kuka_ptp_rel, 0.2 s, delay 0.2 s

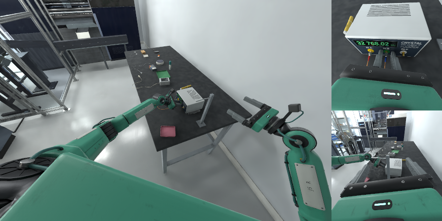R joints 11 35 -2 126 -102 47 -33, 564 -194 303, 64 77 -7, 77 -63 13, 110. L joints 42 25 -47 73 -115 36 -39, 780 103 41, 59 -60 -54, -78 -59 -21, 23. Torso joints 716. Camera 132 22 656, 65 19 -74, 28 -96 0

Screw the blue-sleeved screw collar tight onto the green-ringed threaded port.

L: PTP_REL {A1 -0.01, A2 0.10, A3 0.02, A4 0.16, A5 -0.03, A6 0.09, A7 0.12}
L: GRIP(24.0)
